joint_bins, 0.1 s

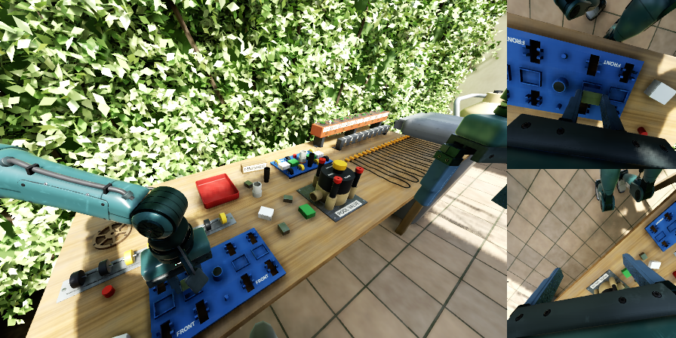R joints 136 70 -101 116 -61 111 -130, 330 -312 286, 0 0 -100, 0 100 0, 110. L joints 114 44 -119 138 93 -70 121, 294 153 61, -1 1 -100, -54 84 1, 33. Torso joints 292. Base. Camera 119 4 461, 85 4 -53, 5 -100 0

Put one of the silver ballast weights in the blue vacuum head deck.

128 128 128 128 128 128 128 255 126 128 127 128 125 129 129 0 128 128 128 128
